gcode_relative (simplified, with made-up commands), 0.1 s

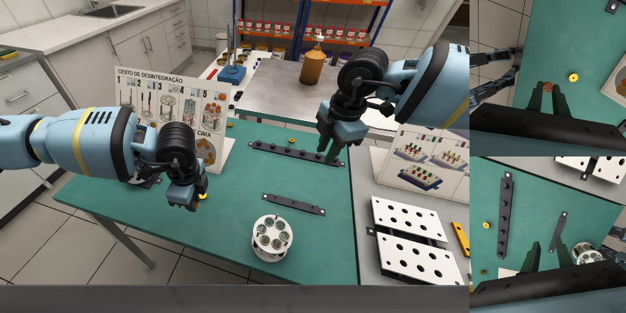R 479 -231 190, 0 -1 -100, -98 -20 0, 30. L 394 108 89, 1 0 -100, 98 -21 1, 19. Base. Head 0 47. Camera 120 0 562, 68 0 -73, 0 -100 0

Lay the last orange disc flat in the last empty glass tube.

T2 G91 G1 X-4.9 Y-22.2 Z4.3 A-0.4 B0.0 C2.6 S0.0
